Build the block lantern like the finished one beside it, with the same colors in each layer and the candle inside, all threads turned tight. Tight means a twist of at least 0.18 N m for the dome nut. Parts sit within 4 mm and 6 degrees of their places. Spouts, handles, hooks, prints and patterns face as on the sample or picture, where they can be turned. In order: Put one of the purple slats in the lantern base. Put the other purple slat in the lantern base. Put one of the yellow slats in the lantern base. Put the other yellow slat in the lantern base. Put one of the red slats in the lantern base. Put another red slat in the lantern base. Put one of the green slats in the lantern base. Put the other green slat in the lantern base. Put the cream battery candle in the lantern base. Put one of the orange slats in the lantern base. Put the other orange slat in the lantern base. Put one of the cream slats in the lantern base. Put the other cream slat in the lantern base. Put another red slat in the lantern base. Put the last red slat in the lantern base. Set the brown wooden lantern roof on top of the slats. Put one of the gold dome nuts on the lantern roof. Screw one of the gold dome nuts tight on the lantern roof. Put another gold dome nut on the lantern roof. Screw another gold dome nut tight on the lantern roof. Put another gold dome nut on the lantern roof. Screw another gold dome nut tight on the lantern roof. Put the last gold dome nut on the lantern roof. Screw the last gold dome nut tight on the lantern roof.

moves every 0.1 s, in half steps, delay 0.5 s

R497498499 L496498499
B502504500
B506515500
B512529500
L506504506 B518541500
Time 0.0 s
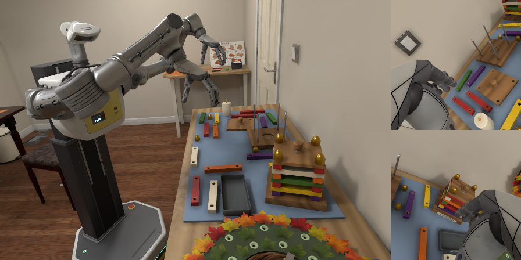C525 R498570458500600500588500453104t509490633i525612635m507613635r489613631e424542403 L516562593500600500412500547104t509510633i525388635m507387635r489387631e450569656

B522549500
B523552499
B522550499
B519543500
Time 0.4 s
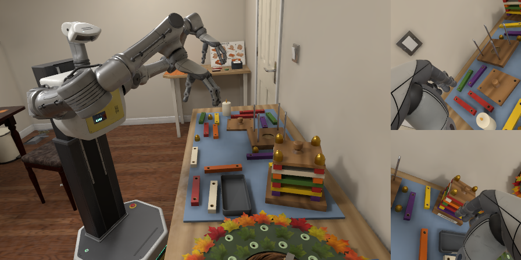C525 R500570460500600500588500453104t509490633i525612635m507613635r489613631e426542405 L518562595500600500412500547104t509510633i525388635m507387635r489387631e452569658

B514533500
B508520500
hold
hold
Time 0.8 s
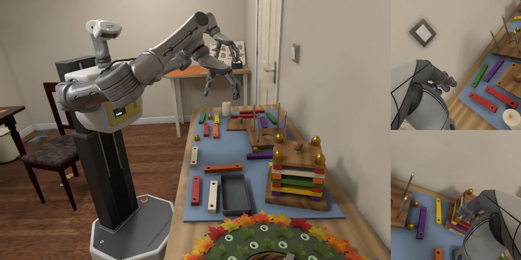C525 R520571475499600500588500453104t509490633i525612635m507613635r489613631e443542418 L538563611499600500412499547104t509510633i525388635m507387635r489387631e469569671

hold
hold
hold
hold
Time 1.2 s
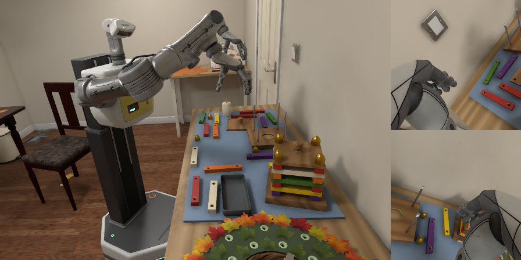C525 R530570484499600500588500453104t509490633i525612635m507613635r489613631e455542428 L548563619499600500412500547104t509510633i525388635m507387635r489387631e482569682

hold
hold
hold
hold
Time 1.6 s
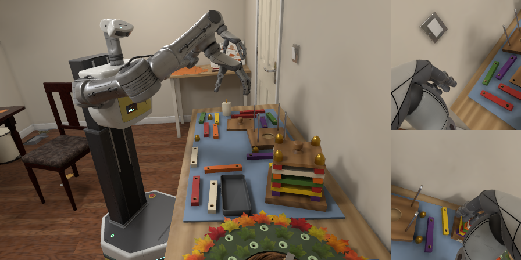C525 R530570483500600500588500453104t509490633i525612635m507613635r489613631e455542428 L548562618500600500412500547104t509510633i525388635m507387635r489387631e482569681

R504508494500502500500t500502501i500498501m500497500r500497500
R510520488500506500500t501506501i500494501m500494500r500494500
R515536482500516500500t501509500i500491500m500491500r500491500
R518548479499526498500t502510500i500493499m500490500r500490500
